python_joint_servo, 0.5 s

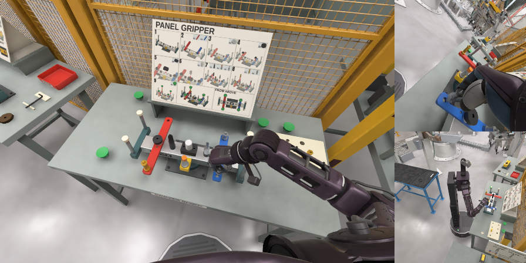R joints 12 50 -35 125 59 -63 -21, 353 -112 131, 2 0 -100, 38 93 1, 9, tips 14 21 104, 15 44 106, 4 43 104, -8 36 47, -18 35 43. Torso joints 809. Base. Head -8 55. Camera 122 -13 691, 57 -8 -82, -14 -99 0
arm.servo_j([0.205, 0.869, -0.615, 2.186, 1.033, -1.099, -0.369])
arm.gripper.move(0.009)
arm.move_thumb(0.014, 0.021, 0.104)
arm.move_index(0.015, 0.044, 0.106)
arm.move_middle(0.004, 0.043, 0.104)
arm.move_ring(-0.008, 0.036, 0.047)
arm.move_little(-0.018, 0.035, 0.043)
torso.move(0.809)
base.move(0.000, 0.000, 0.000)
head.move(-0.141, 0.959)

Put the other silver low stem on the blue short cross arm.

arm.servo_j([0.158, 0.880, -0.606, 2.181, 1.014, -1.026, -0.406])
arm.gripper.move(0.000)
arm.move_thumb(0.014, 0.035, 0.101)
arm.move_index(0.017, 0.033, 0.101)
arm.move_middle(0.005, 0.041, 0.103)
arm.move_little(-0.018, 0.034, 0.043)
head.move(-0.139, 0.959)
